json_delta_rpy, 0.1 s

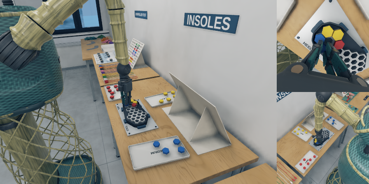R 551 -115 72, -1 0 -100, 47 -88 -1, 13. Base. Camera 329 -1034 641, 28 84 -47, 94 -34 -4

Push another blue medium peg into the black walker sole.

{"arm": {"position": {"x": 7.7, "y": 0.2, "z": 6.9}, "rotation": {"roll": 0.2, "pitch": -0.2, "yaw": -3.3}, "grip": 0.43}}
